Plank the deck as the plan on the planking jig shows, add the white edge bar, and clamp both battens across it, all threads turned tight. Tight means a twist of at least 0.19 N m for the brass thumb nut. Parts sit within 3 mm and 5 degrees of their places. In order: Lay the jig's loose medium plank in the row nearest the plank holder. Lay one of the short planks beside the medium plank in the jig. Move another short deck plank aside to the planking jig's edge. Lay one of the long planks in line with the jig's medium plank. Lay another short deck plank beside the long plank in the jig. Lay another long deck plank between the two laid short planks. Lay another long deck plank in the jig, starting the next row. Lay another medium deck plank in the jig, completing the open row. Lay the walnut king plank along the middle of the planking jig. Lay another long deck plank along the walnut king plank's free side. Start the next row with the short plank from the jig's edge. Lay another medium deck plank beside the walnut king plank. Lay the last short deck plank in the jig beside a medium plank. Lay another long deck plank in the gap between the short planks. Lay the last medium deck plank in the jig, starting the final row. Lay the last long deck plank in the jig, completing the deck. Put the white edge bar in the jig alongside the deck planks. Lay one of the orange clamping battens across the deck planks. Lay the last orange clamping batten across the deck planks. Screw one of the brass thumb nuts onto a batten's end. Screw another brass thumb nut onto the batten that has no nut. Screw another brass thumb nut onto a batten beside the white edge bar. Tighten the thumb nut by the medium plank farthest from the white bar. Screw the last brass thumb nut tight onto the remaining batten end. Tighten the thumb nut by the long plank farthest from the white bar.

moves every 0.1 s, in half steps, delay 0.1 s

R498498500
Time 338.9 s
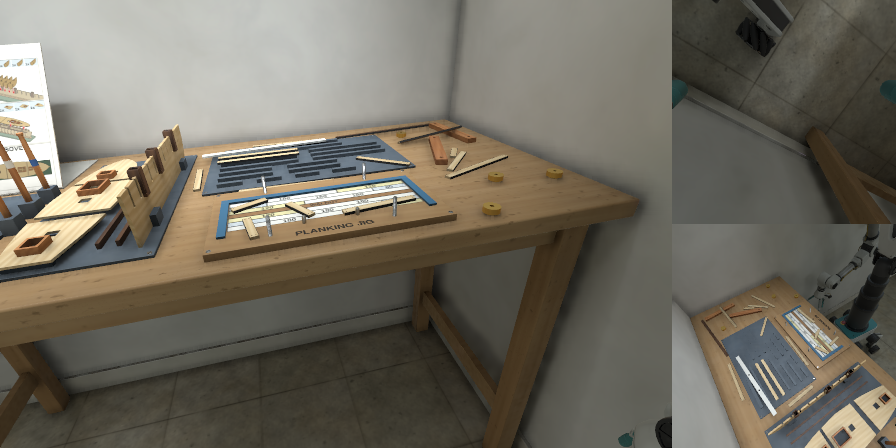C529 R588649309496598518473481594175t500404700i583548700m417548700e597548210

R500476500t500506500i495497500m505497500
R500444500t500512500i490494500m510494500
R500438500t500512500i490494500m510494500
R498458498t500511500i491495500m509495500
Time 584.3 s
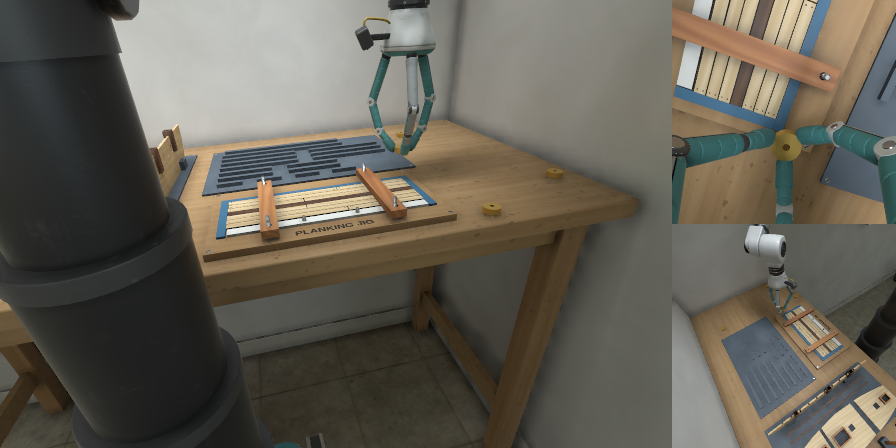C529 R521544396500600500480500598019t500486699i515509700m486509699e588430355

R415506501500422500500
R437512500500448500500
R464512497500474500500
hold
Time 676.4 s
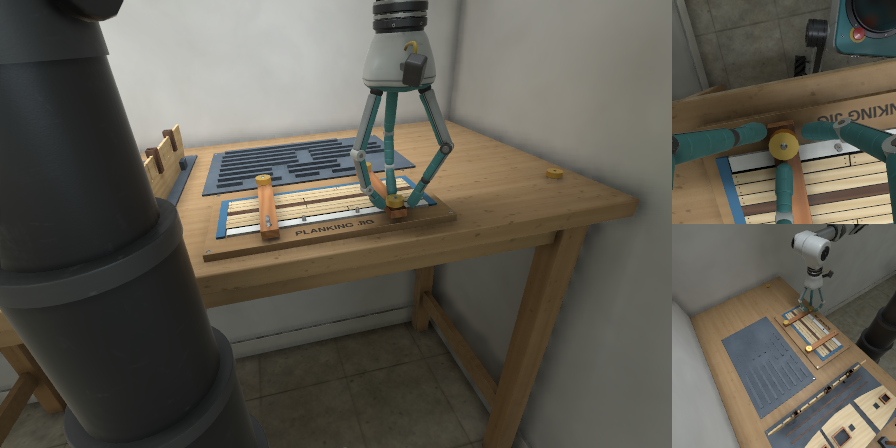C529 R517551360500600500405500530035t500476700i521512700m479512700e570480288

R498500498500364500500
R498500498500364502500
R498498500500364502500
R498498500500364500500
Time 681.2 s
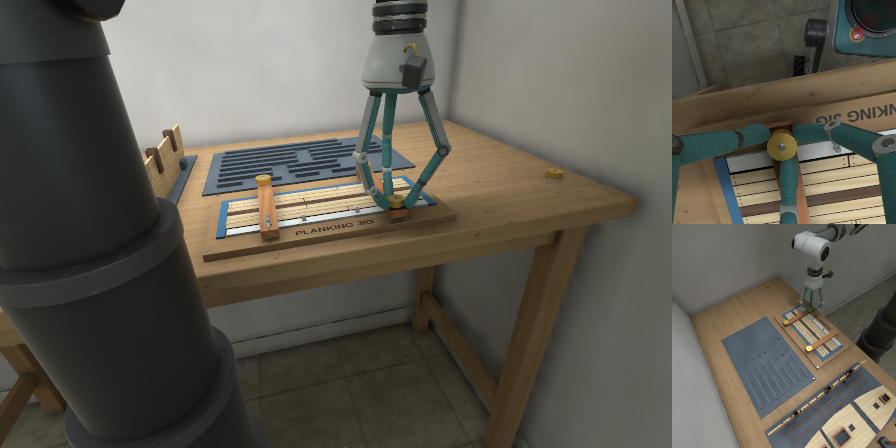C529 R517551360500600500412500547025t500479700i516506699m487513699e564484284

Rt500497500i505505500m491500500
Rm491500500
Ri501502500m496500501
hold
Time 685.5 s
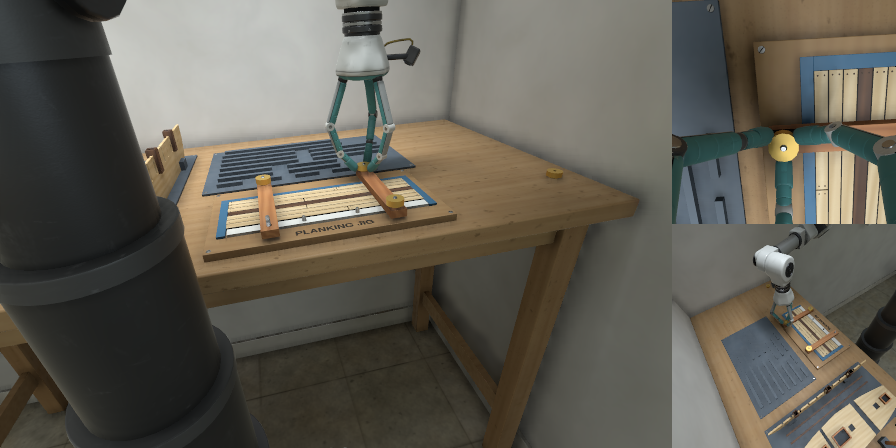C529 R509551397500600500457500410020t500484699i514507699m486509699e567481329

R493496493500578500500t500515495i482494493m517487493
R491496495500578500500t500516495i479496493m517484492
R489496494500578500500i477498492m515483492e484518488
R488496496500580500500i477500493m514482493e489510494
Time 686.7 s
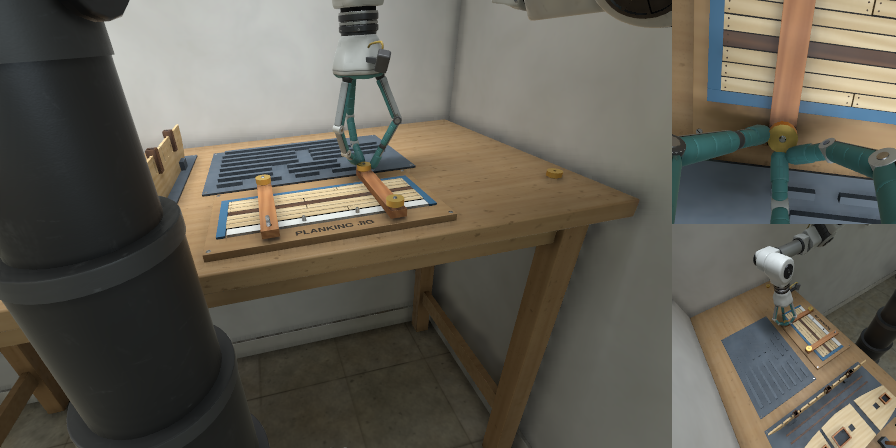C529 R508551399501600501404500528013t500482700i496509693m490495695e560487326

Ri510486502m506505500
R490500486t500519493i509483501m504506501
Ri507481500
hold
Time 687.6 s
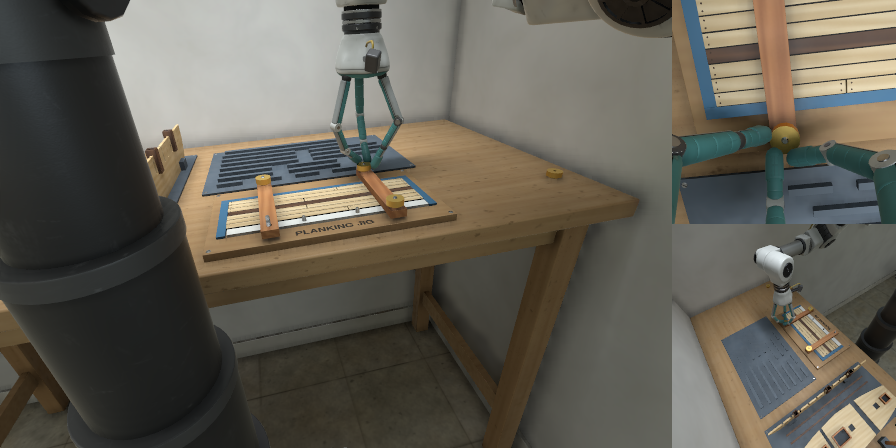C529 R508551398500600501408500540017t500481700i495513693m488497696e560488325

Rt500498499i508499501m502500499
Rt500493500i518504504m493510502
Rt500494500i524505506m490513503
Rt500498501i524504506m489515504
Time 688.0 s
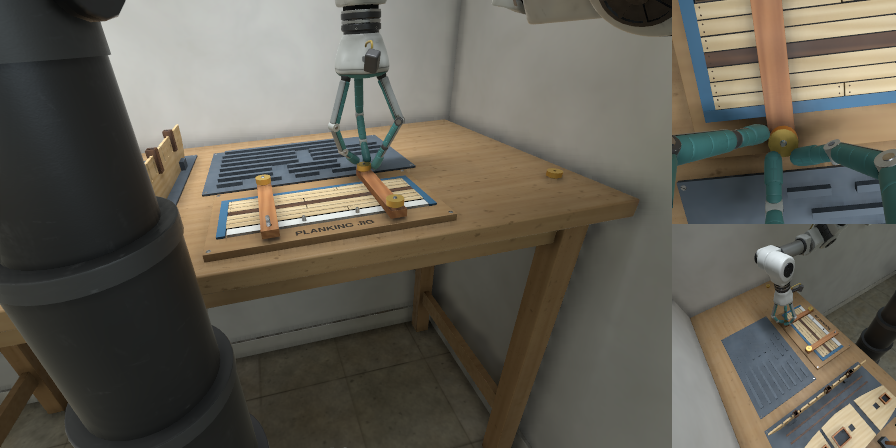C529 R508551397500600500408500540027t500476699i507516696m483502697e560488324

Rt500501500i514497503m495510502
Rt500501500i502495500m500503501
R498496498m503499500
R502488498t500501500i495497500m504498500
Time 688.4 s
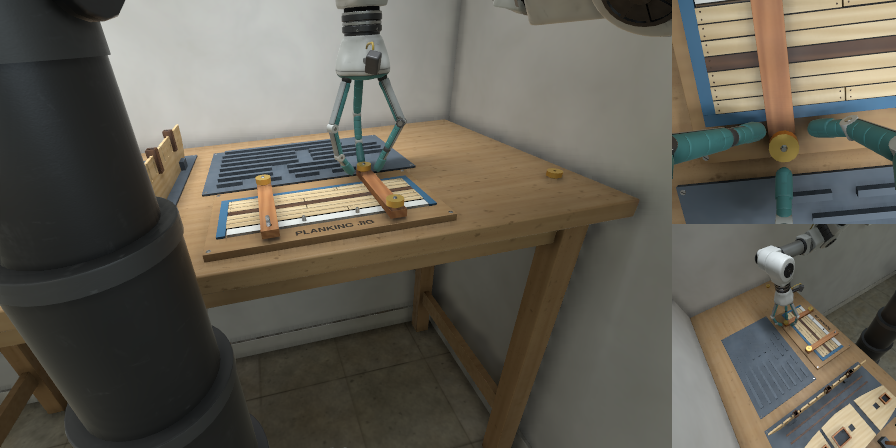C529 R509551397500600500408500540040t500475700i524514700m477514700e560488324

R508476497500498500500t500506499i495497499m505497499
R531472498498488500500t500501500i499499500m501499500
R563478496496474499500i500501500
R598488495494456499500i501501500
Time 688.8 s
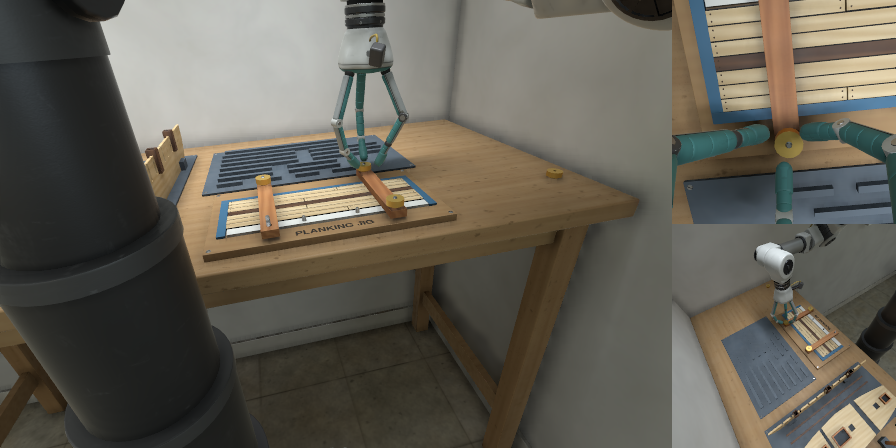C529 R512548397500600499407500536032t500478699i520511699m481511699e564484324

R624494495492438497500
R634496494491424495500
R634496496491414495500
R630496495491410493500
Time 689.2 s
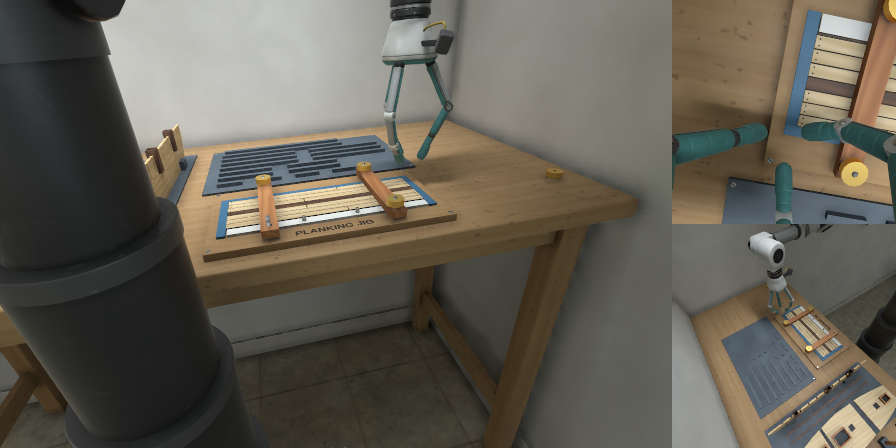C529 R534547396503600495400503498034t500477700i520512699m480511699e577471322

R626496495491408491500
R624498493493408489500
R624498491493408489500
R628498491496410487500
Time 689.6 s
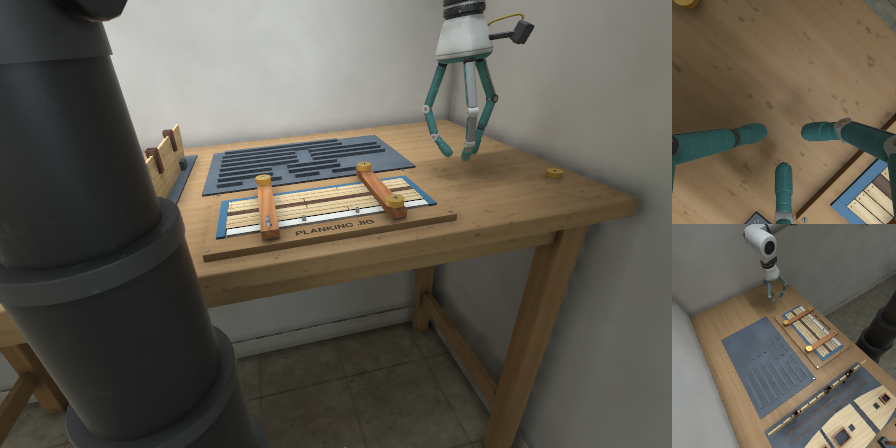C529 R557547395511599494416506446034t500477700i520512699m480511699e586458319

R633498490498412488500
R629498489499422490500
R614500491501436492500
R590508492501454492500
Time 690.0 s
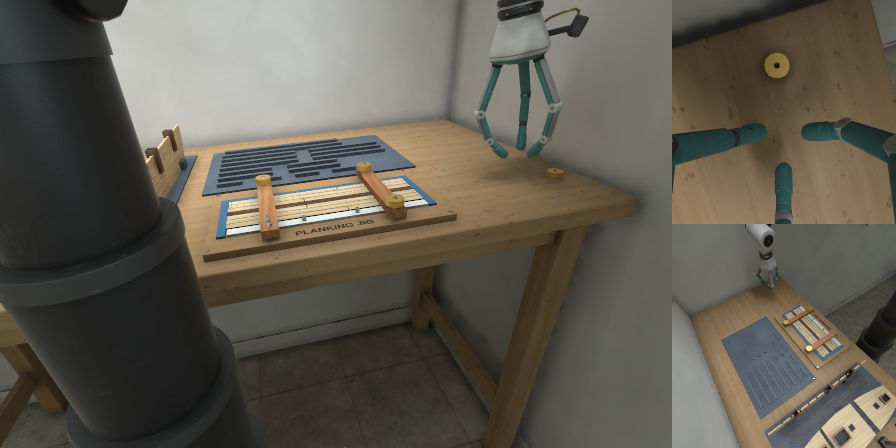C529 R581548394519598500454509412034t500477700i520512699m480511699e593444313

R559518496501470494500
R535522497501484496500
hold
hold
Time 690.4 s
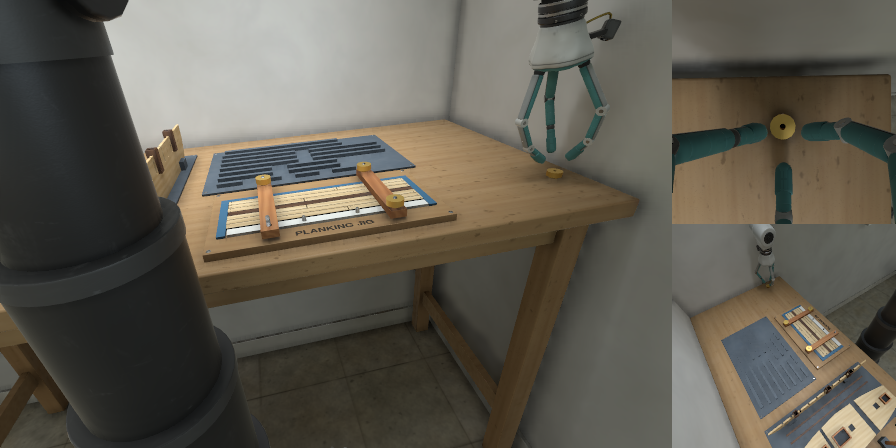C529 R592551394522598504471511405034t500477700i520512699m480511699e594442312

hold
hold
R498506500
R500514500
R500522500
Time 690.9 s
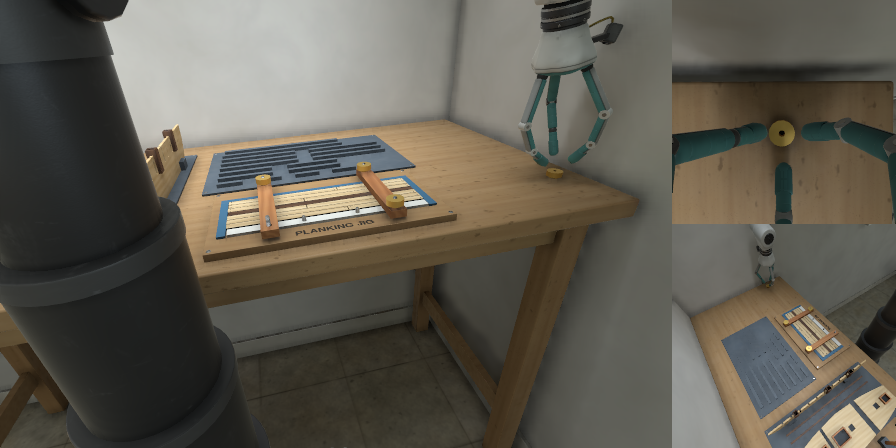C529 R592552394522597505471511405034t500477700i520512699m480511699e594443312

R502524500
R502522500
R502516500502498500500
R500512498
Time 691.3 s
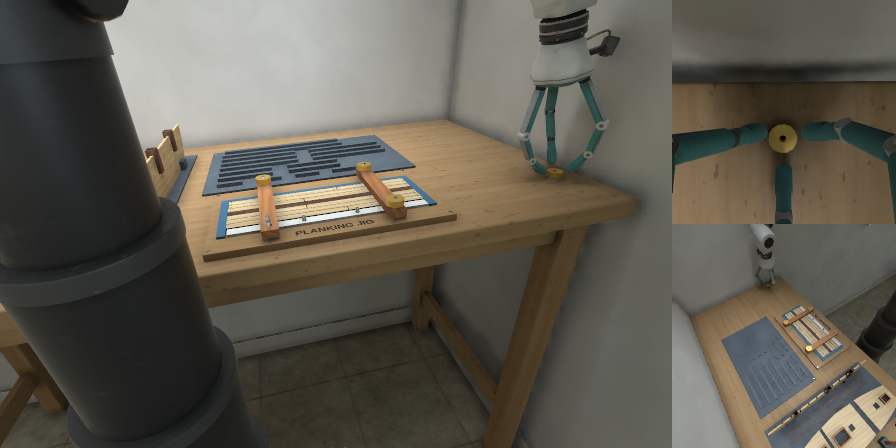C529 R593556395522597504471511405034t500477700i520512699m480511699e593446313

R500506498
R498502498500500500500
hold
hold
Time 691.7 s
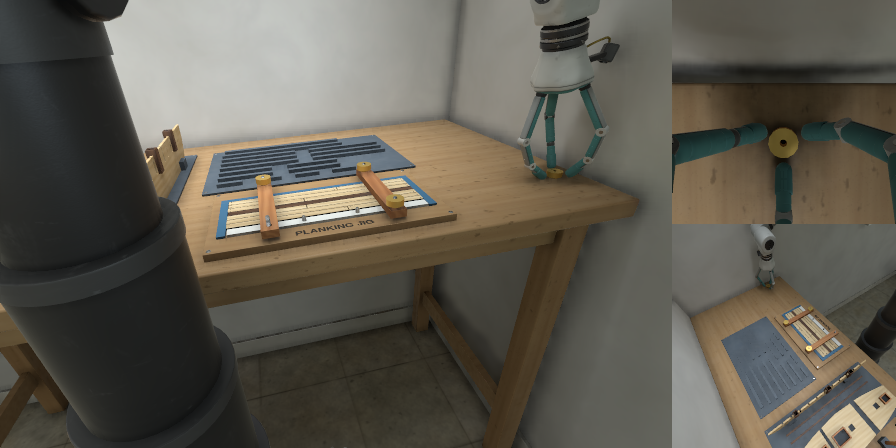C529 R593558395521598505472511405034t500477700i520512699m480511699e593446313

Rt500503500i499499500m502499500
Rt500505500i497498500m504498500
Rt500505500
Rt500505500i497498500m504498500
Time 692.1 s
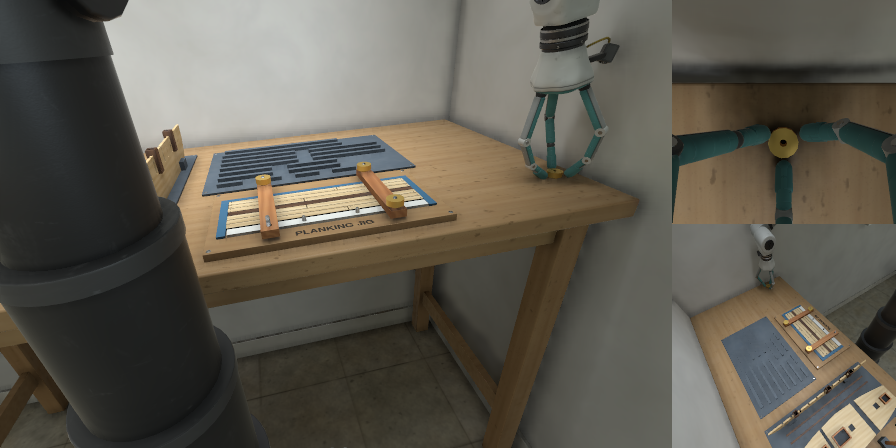C529 R593558395521598505472511405026t500481700i518510699m483510699e592446313

Rt500505500i497498501m503498501
Rt500505500i497498501m504498501
Rt500502499i498499499m502499499
Rt500506497i491495496m508495496
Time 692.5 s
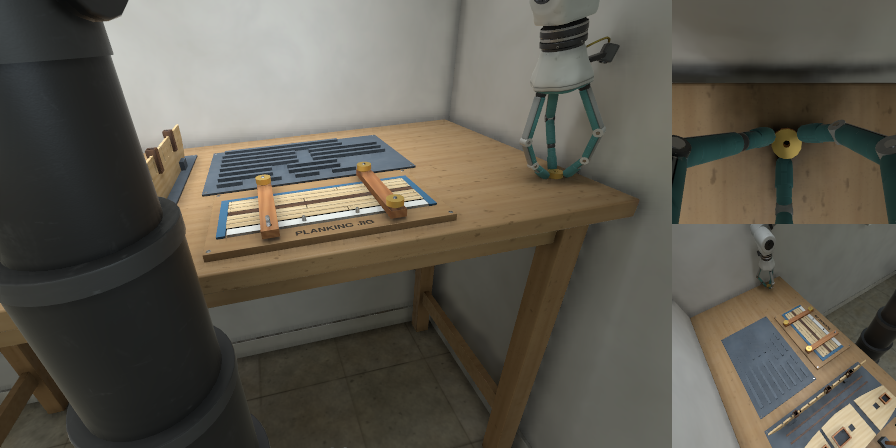C529 R593558395522598505472511405022t500485700i517510700m485509700e593446313

Rt500511496i485492494m513492494
Rt500512496i484491494m515491494
Rm515492494
R496492497
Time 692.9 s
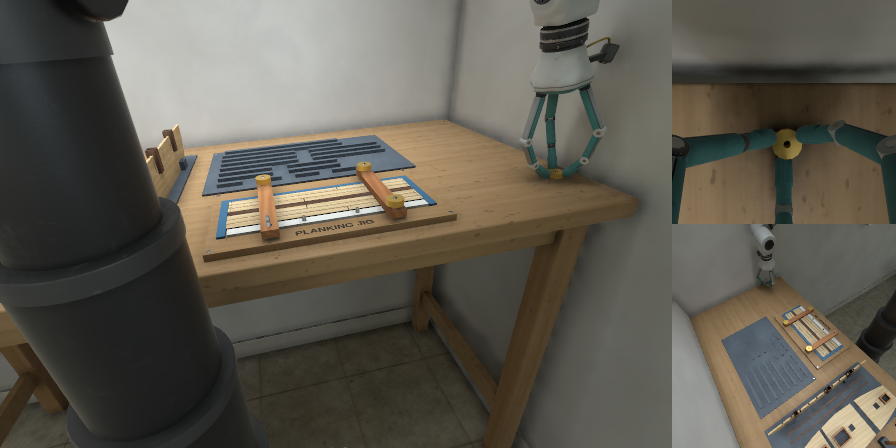C529 R593558395522598505472511405018t500486699i515509699m487508699e593446313

R494484497m514493495
R492476497t500509497m513492495
R490466497
R490464497
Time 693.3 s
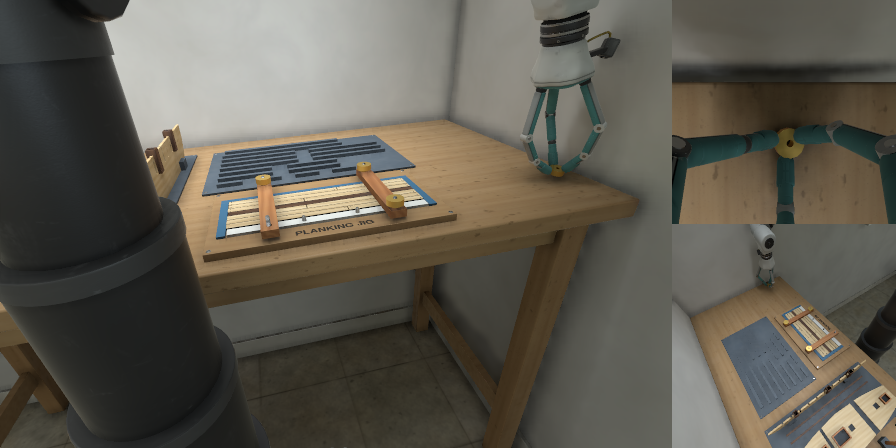C529 R593555395522597505472511405016t500488698i515508699m488508698e593444312

R490464497
R492474497t500508498i485494495m512491495
hold
hold
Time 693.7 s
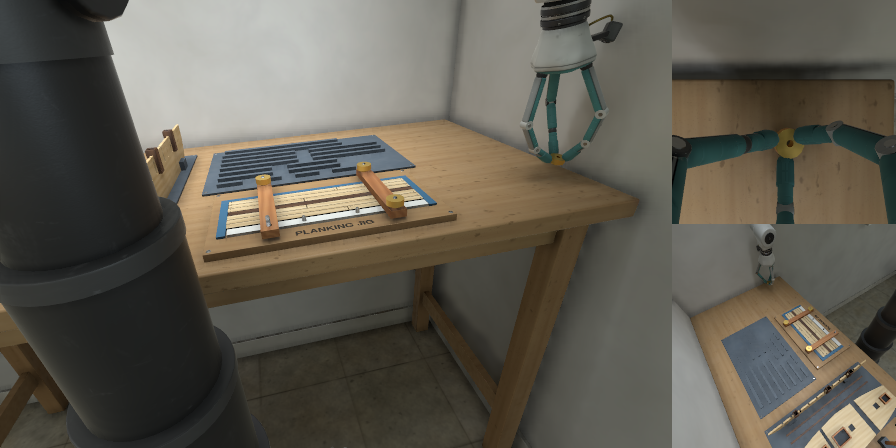C529 R592550394522598505472511405016t500488698i514508699m488508698e594441312

hold
R492478497500498500500
R479462493500490500500
R448458481498470500500
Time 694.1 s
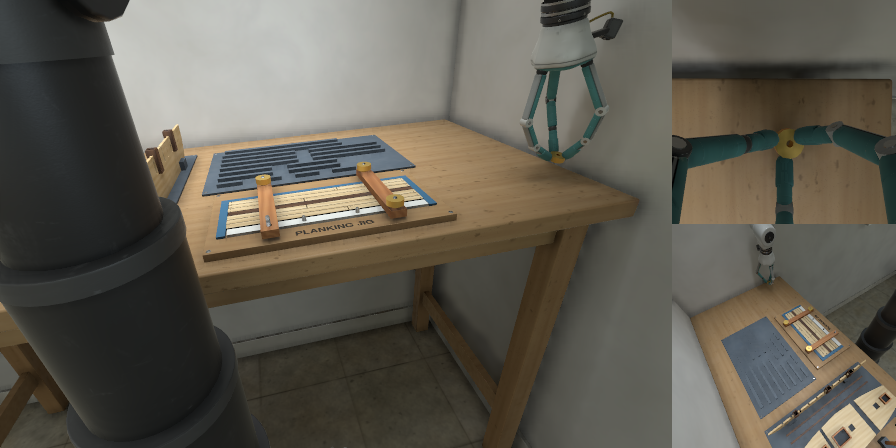C529 R591548394522597506473511404016t500488698i514508699m488508698e595439311

R416470466496446497500
R393482457494422497500
R383490452495406495500
R385496452495398495500i484494494m513492495
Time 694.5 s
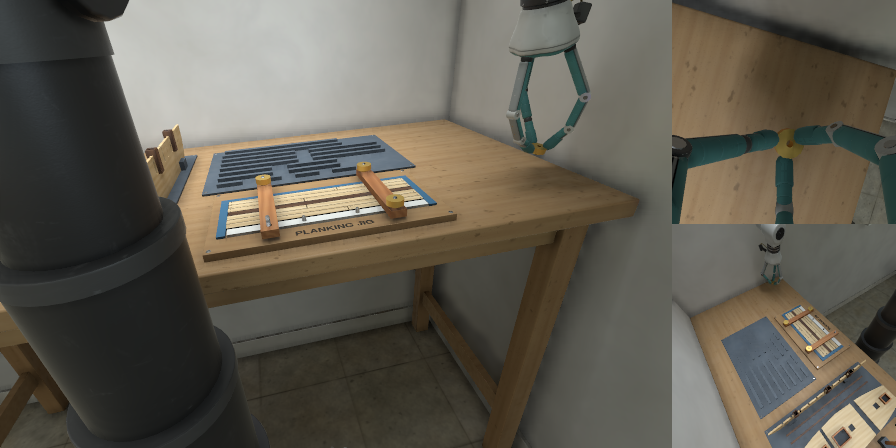C529 R574544388520597512515509401016t500488698i514508699m488508698e597432309

R393498453497396495500
R401498458497396495500
R407498459499396496500
R410498462499396496500
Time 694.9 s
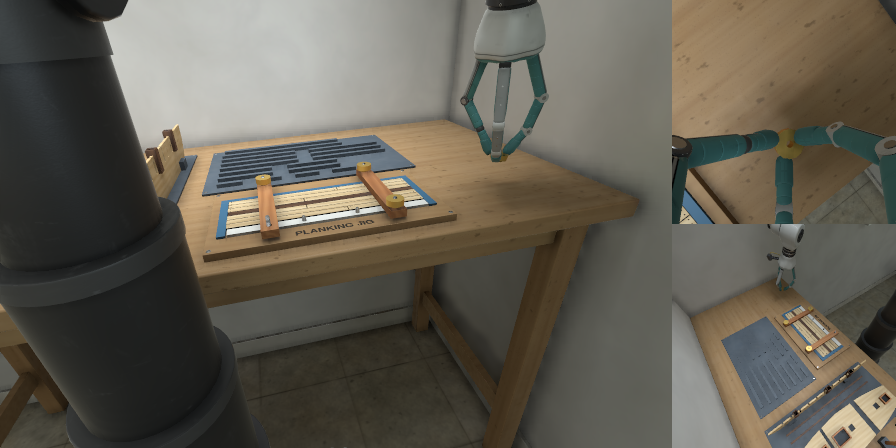C529 R556544381513597521571506430016t500488698i514509699m488507698e597429308

R412498462501396494500
R416498464501396494500t500507498m514493495
R416498464503396494500
R418498467503396496500
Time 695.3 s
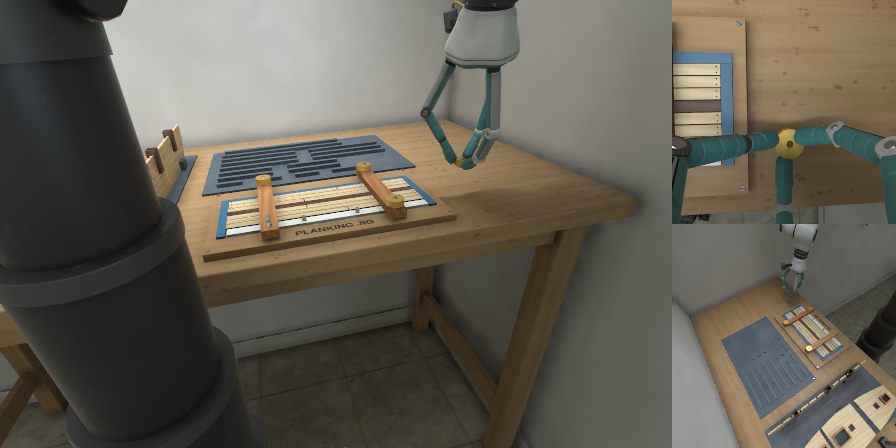C529 R541544375501597526599503486016t500488698i514509699m488508698e598427307

R418498467505396497500
R419498469506396497500
R419498469506396497500
R419498469506396499500
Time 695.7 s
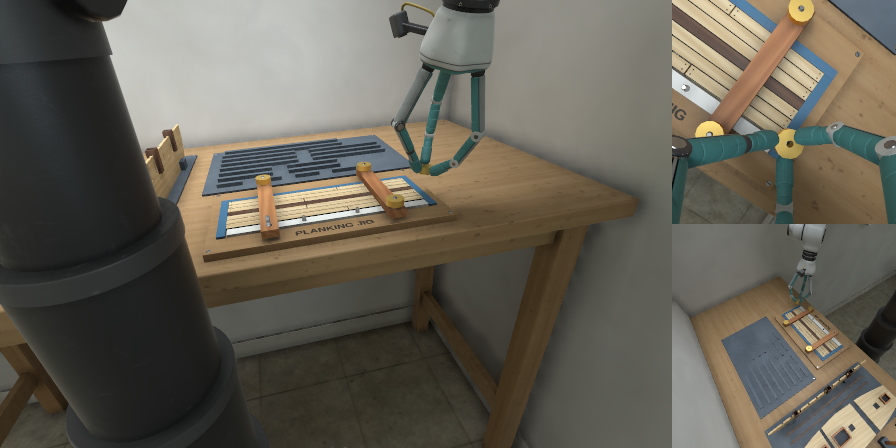C529 R526544370487596525588500547016t500488698i514509699m488508698e597429307

R417498469506396499500
R414498468506396501500
R411498470508394501500
R407498469508394503500
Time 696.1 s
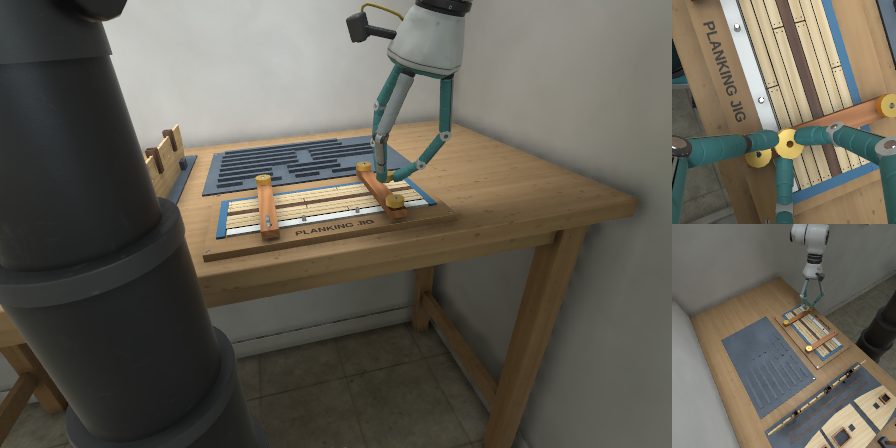C529 R510544364474595516543497590016t500488698i514509699m488508698e596436308

R403498469505394505500
R394498465505396505500
R388498463505396505500
R386498462503406505500m514494495
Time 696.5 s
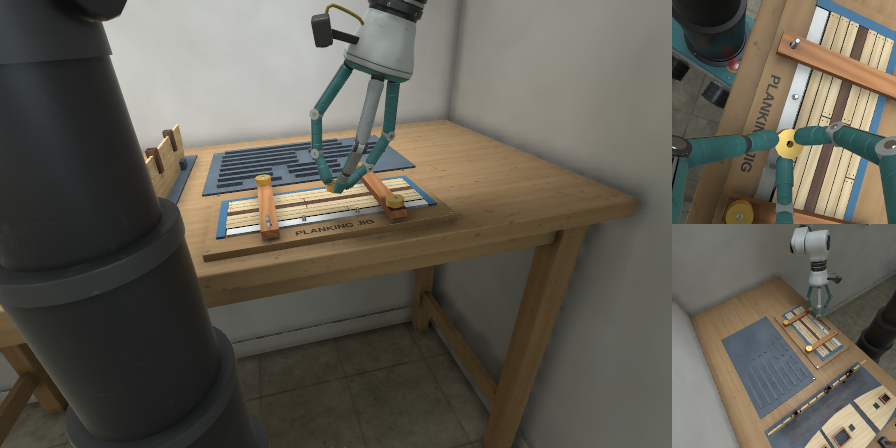C529 R492544357466594500481493598016t500488698i514509699m488508698e590452314

R392500463503418505500
R413506470501440504500
R438512477502460502500
R465512487500480500500
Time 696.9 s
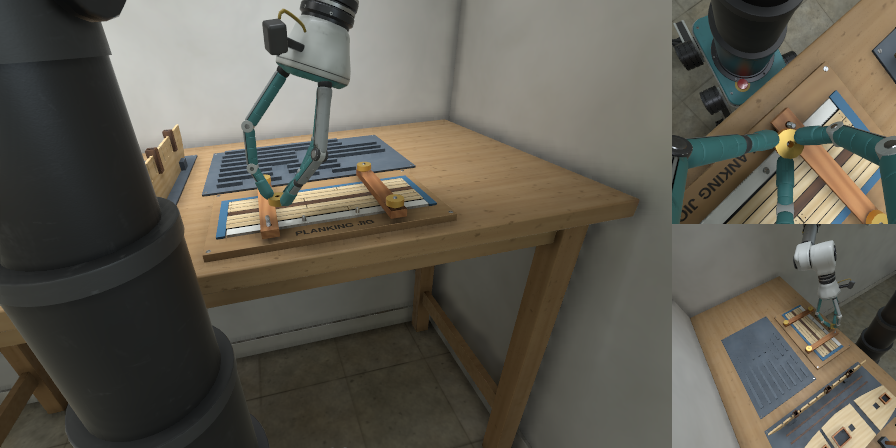C529 R476545351466593487443491582016t500488698i514509699m488508698e580467323

R485506494
R496500497500498500500
hold
hold
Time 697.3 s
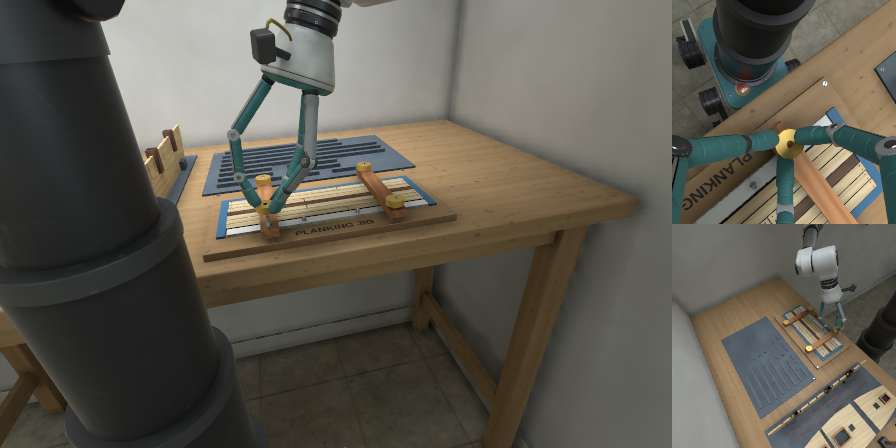C529 R475546350467593485440491580016t500488698i514509699m488508698e579468324

R498502498502500502500
R498504498504500503500t500506498i483494493
R498508498
R498508498
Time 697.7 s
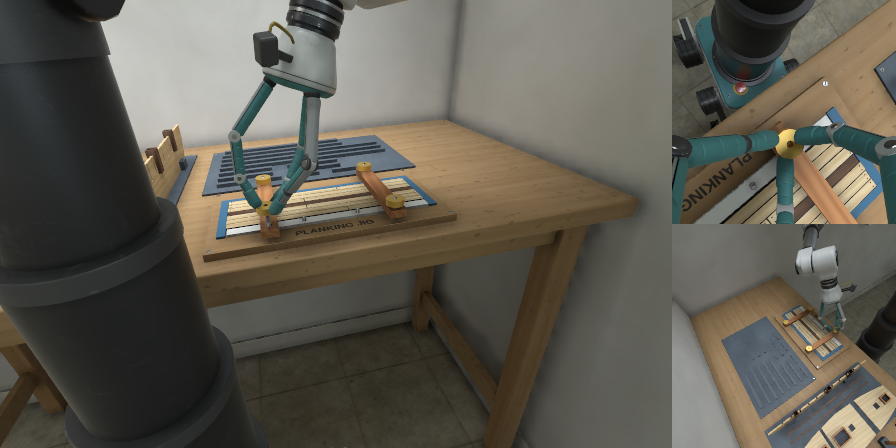C529 R475547350466593487440490580016t500488698i514509699m488508698e579468323

R498508500
R498506500
R498504498
hold
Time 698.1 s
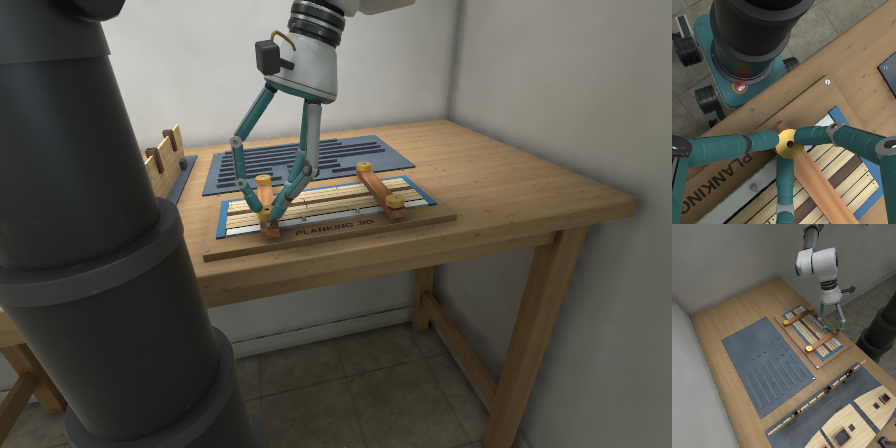C529 R475548350466593487440489580016t500488698i514509699m488508698e579468323

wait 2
R498502498
R498504498
R498508498
R498508498
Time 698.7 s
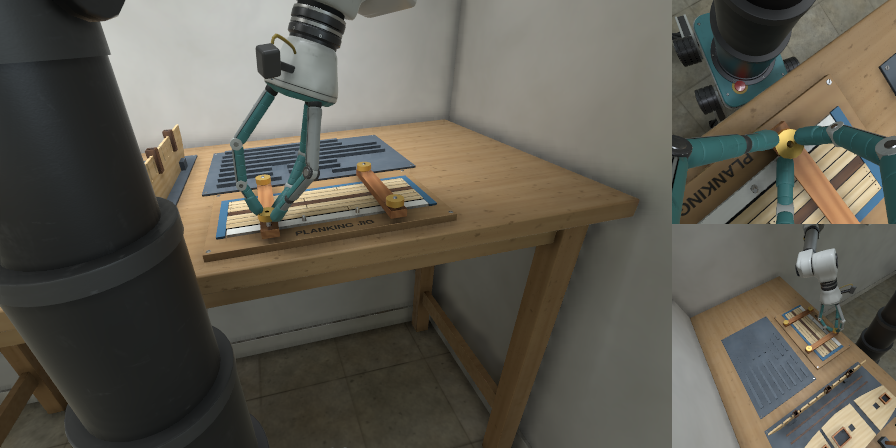C529 R475549350466593487440489580016t500488698i514509699m488508698e579469323

R498508498
R498506498
hold
hold
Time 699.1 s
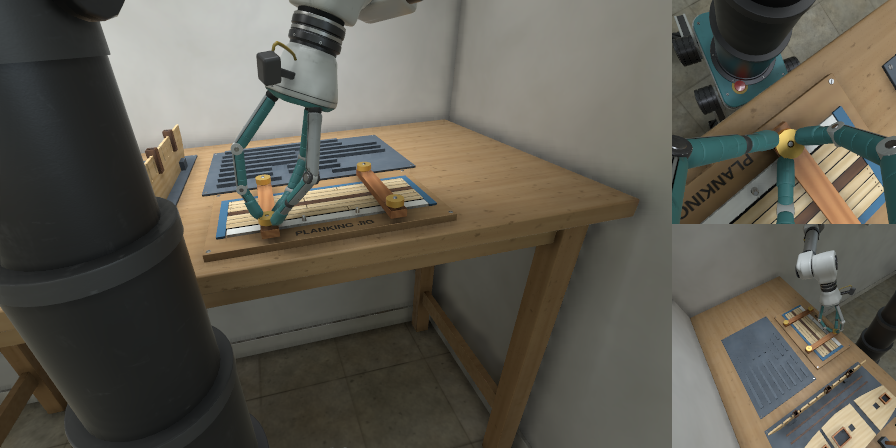C529 R475550350466593487440489580016t500489698i515509698m488509698e579469322

hold
R490502499t500502500i491497497m507496498
R484502498t500501500i500500501m500500501
R484502498t500499500i501501500m499501500
Rt500499500i503502501
Rt500499499i504503501m500502499
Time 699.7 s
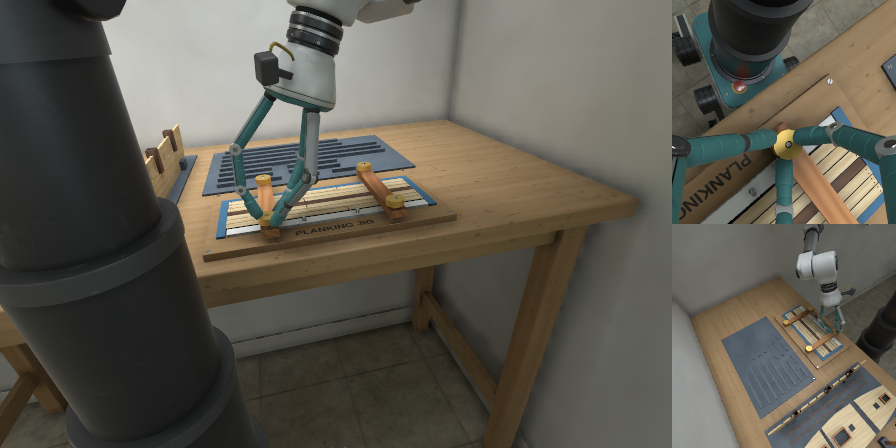C529 R474551350466593487440489580018t500486699i513507697m485509699e578470323

R490500497502498500500t500499499i506504501m500502499
R490500497508482501500t500493500i510507502m496503500
R492498497514468500500t500491501i509506502m495503501
R494496497512470500500i503501501m494503501
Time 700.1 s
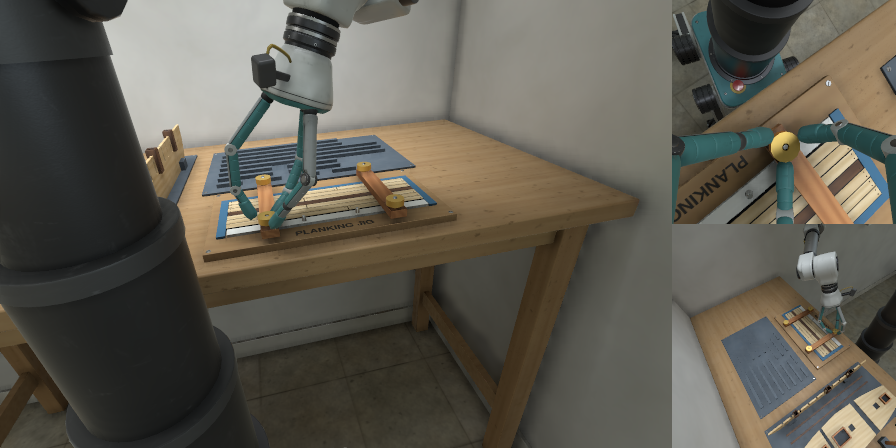C529 R473551350466593487436487576031t500480699i521513699m482511698e577470324

Rt500498500i498498500m495502501
Rt500501500m498500501
Rm500499500
hold
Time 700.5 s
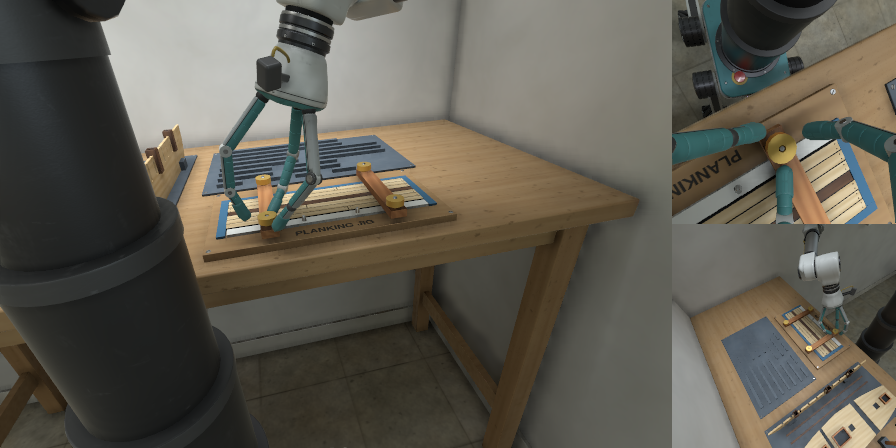C529 R473551350468594488429484568036t500477699i521512699m478513699e577470325

Rm500499500
hold
Rt500504500i496498500m504498500
hold
Rt500504500i496498500m504498500
Rt500504500i496498500m503498500
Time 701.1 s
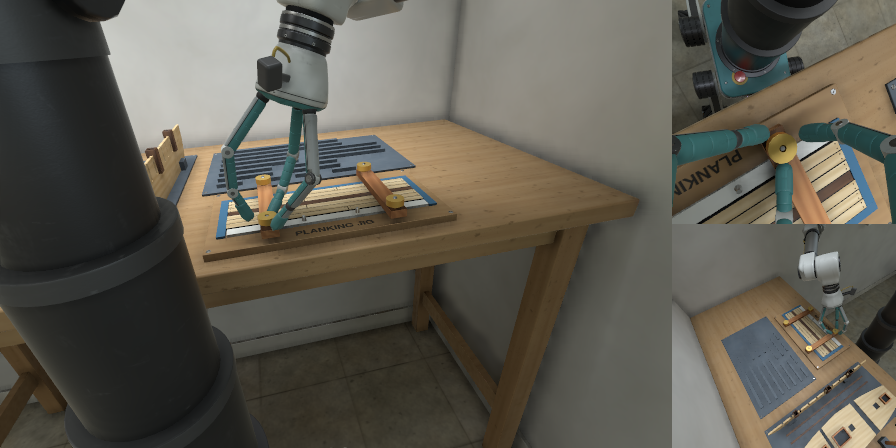C529 R473551350468594488429484568028t500480699i517510699m482511699e577470325

Rt500504500i496498500m503498500
Rt500499500i496498500m499500500
Ri496498500m499500500
Rt500504499i497498499m504497499
Rt500509498i492495497m510494497
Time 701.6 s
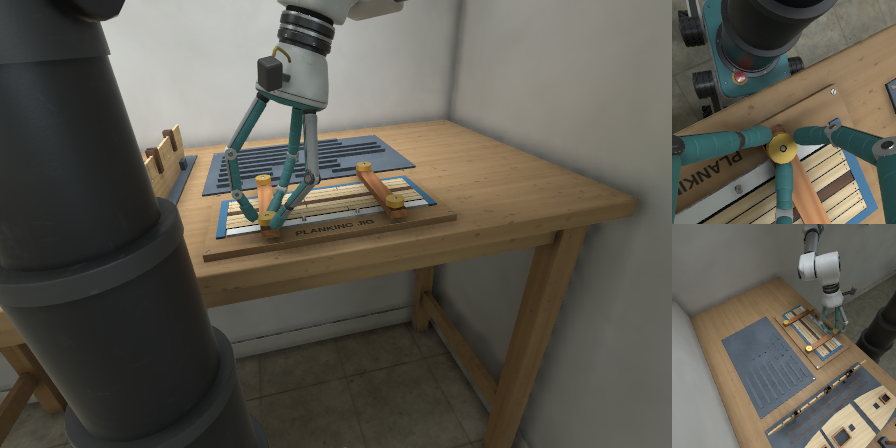C529 R473551350468594488429484568022t500482699i513508699m483510699e577470325

Rt500507499i494496498m508495498
R498500498495524493500t500506498i492495497m509495497
R496498497482568483500t500507497i491494496m510494496e486522482
R494498497473608474500t500508498i489494496m510493497
R494498497470630470500t500508498m509491497
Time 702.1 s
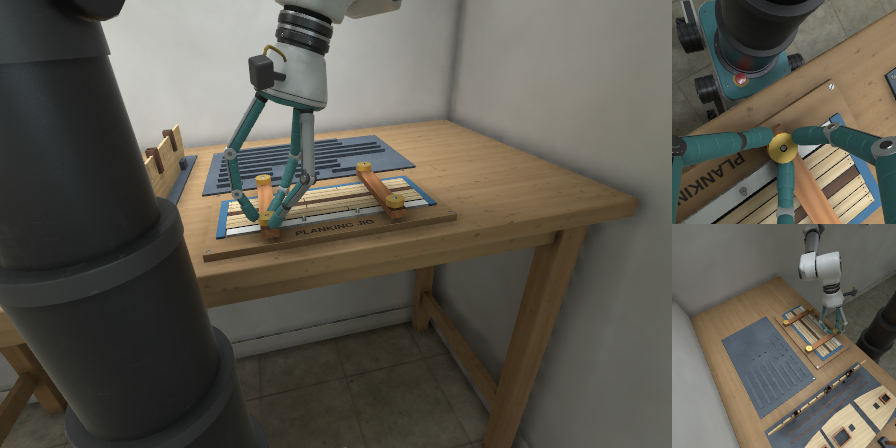C529 R473551350470595489446493584021t500483699i513507699m485511699e575474323

R494498497472638468500t500509498i488495496
R495498495474640470500t500510497i486494495m510489496e455554464
R497498495481616475500t500511496i484494494m511488495
R499498496490570486500t500512496i484493494
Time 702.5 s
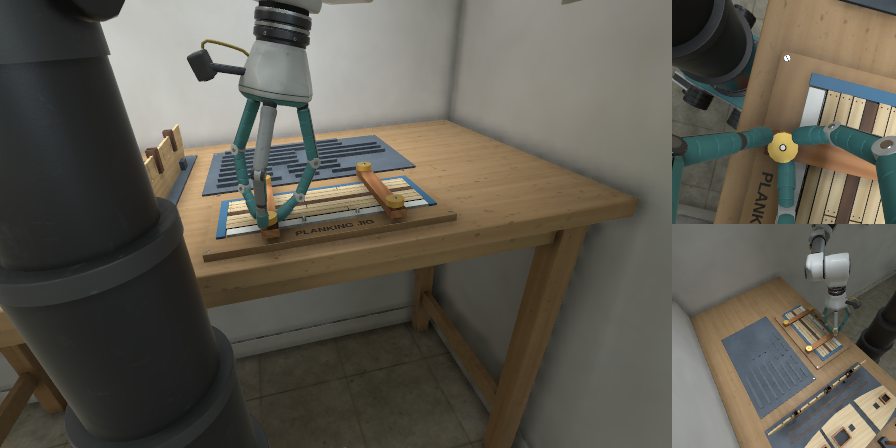C529 R473551350481598493525512596020t500483699i513507699m486511699e567483318

R499498496495530493500m512488495
Ri485493495
Rm512488495
hold
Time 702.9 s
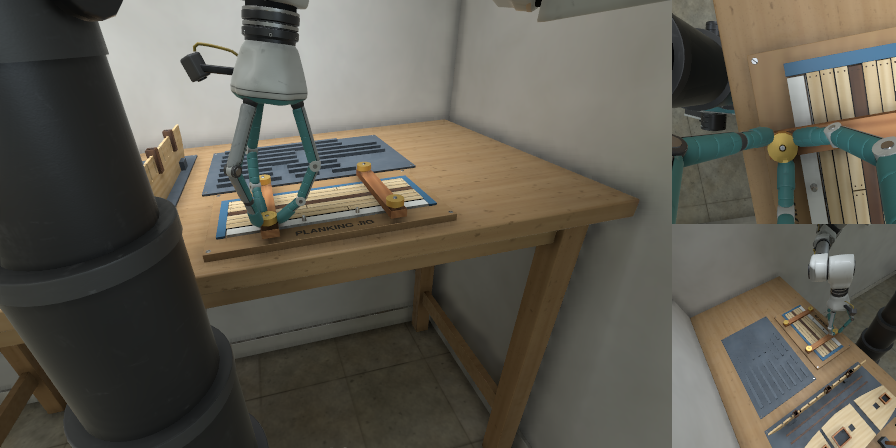C529 R473551350484598494545513588020t500484699i512508699m486510699e565485317

Rt500506498i493496498m506494498
Rt500501500i500500501m500501500
Rt500499500i501500500m499500500
Rt500498500i501501500m498500500
Rt500498500i501500499m498500500
R498500498t500497500i501501499m497501500
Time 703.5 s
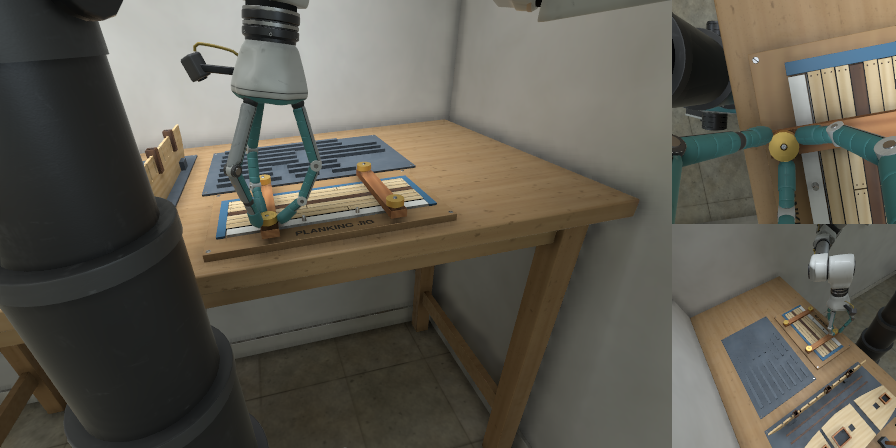C529 R473551350484598494545513588025t500481699i515509699m484511699e565485317

Rt500496500i505502500m496502500
Rt500496500i506503500m497500500
Ri504502500
hold
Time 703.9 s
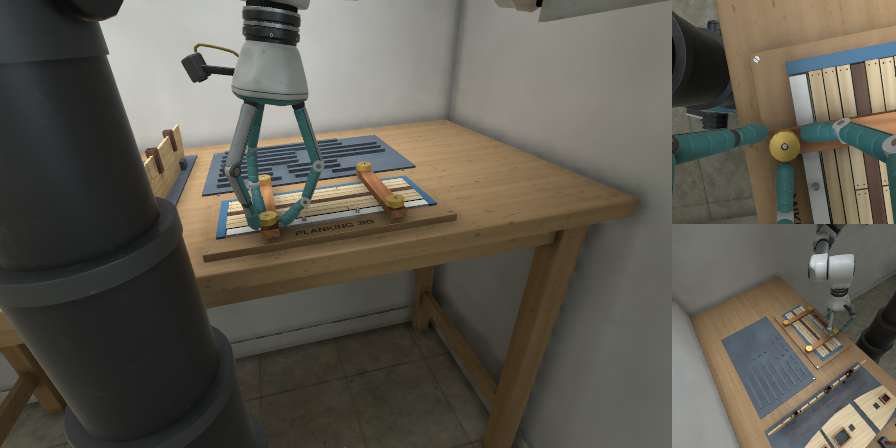C529 R473551350484598494545513588035t500476699i521512699m480512699e565485317

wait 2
R498498498504476501500
R496498497512432500500
R496498497518394498500e514478548
R496498499520374499500
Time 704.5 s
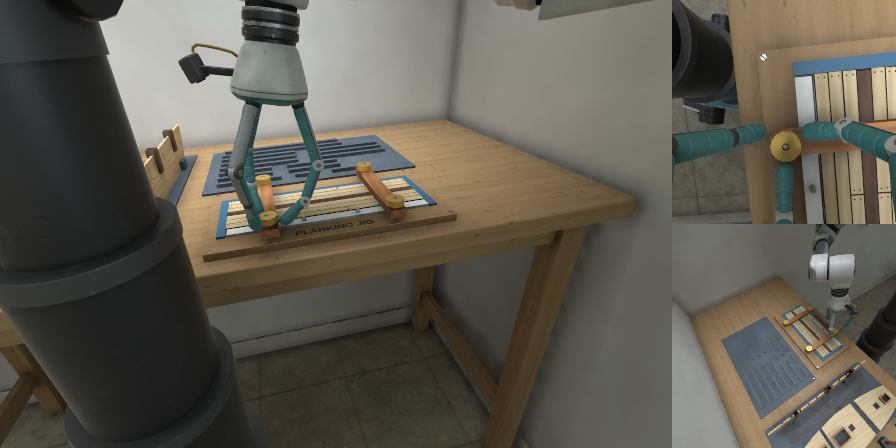C529 R473551350485599494523509597035t500476699i521512699m480512699e566483322

R496498497520368499500
R496498497518366498500e506474557
R496498497514390498500
R496498497508434497500
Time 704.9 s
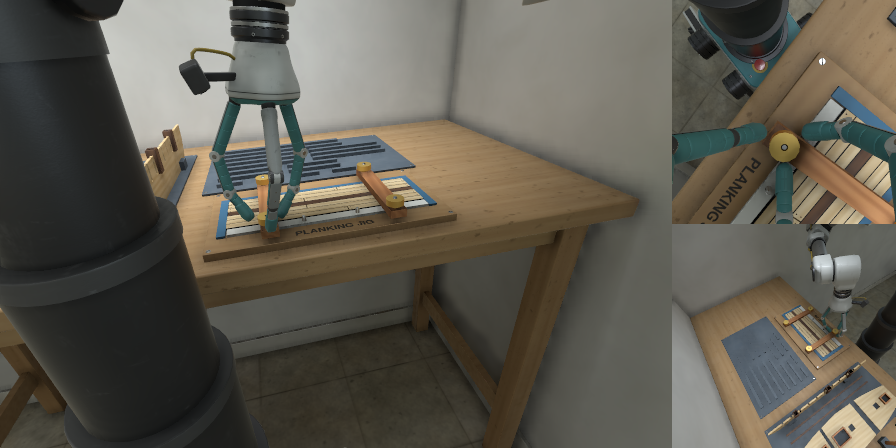C529 R473551350490599496447498585035t500476699i521512699m480512699e567479332

hold
hold
hold
hold
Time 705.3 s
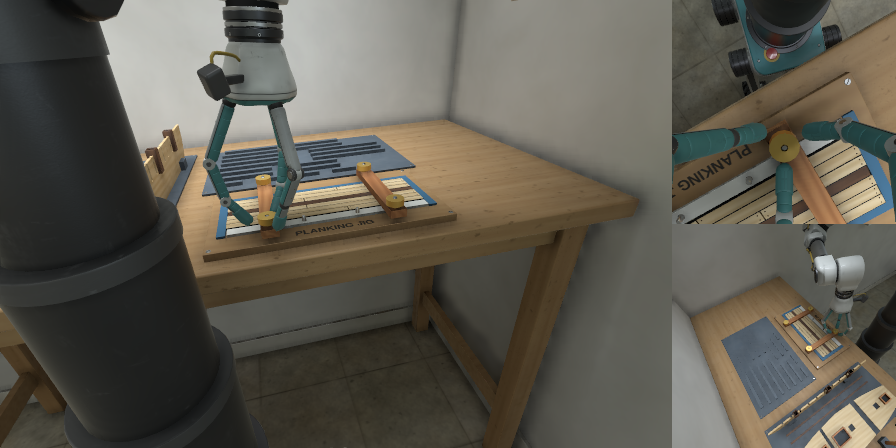C529 R473551350491600497431496573035t500476699i521512699m480512699e566479334

Rt500505500i497498500m504497500
hold
Rt500505500i497498500m504497500
Rt500505500i497498501m504498500
Rt500505500i497498501m504498500
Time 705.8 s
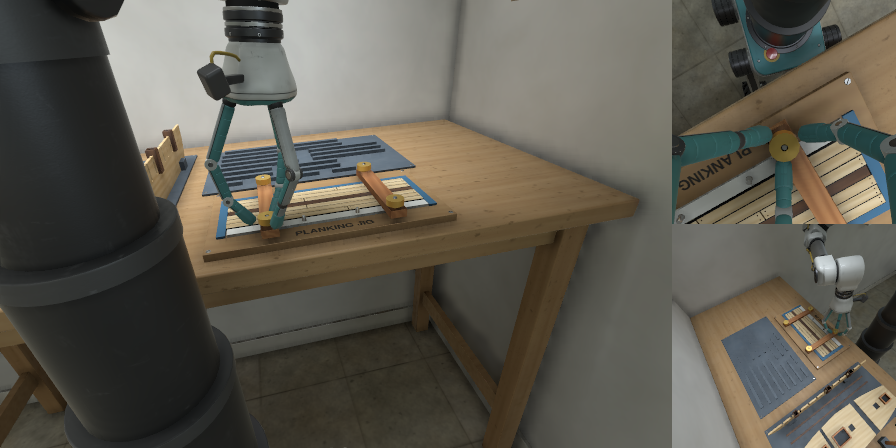C529 R473551350491600497432496573025t500482700i517510699m484509700e566479334

Rt500499500i496498500m501500500
Rt500499500i495497500
Rt500503499i498499499m503498499
Rt500508498i493496497m509495497
Rt500511496i488494495m513493495
R498498500498526498500t500510497
